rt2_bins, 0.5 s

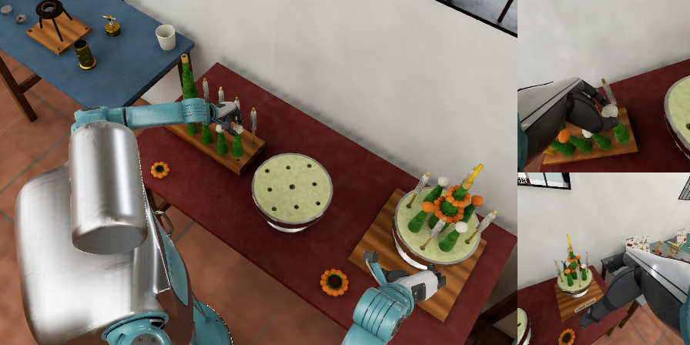R 573 -236 552, 17 55 -82, 96 -29 0, 96, tips 15 -12 123, 21 106 124, 4 106 125. L 418 441 229, 26 -21 -94, -64 -77 -1, 11, tips 20 -29 125, 21 -70 127, 5 -40 64. Camera 165 -466 1533, 18 48 -86, 94 -33 1

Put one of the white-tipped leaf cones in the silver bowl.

0 128 128 128 128 128 128 0 128 128 128 128 128 128 128 128 128 139 79 200 128 128 111 255 128 128 128 128 128 128 128 128 128
